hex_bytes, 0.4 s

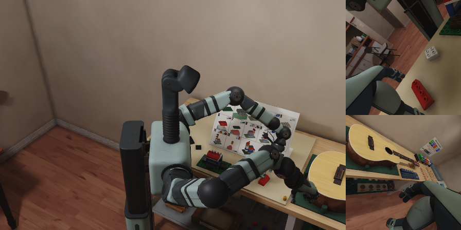R 434 1002 877, 0 100 -1, 100 1 9, 45, tips 12 10 104, 19 68 105, 5 68 105, -8 34 55. L 429 1259 1291, 0 100 0, 63 0 78, 78, tips 13 6 104, 20 -85 105, 5 -85 105, -8 -34 55. Base. Camera 1335, -1 58 81, 100 2 0

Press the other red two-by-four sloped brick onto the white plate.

80080080080080080070580080080080080080080080080080080080080277F91E80080185707B800800800800800800800800800800800800800800800
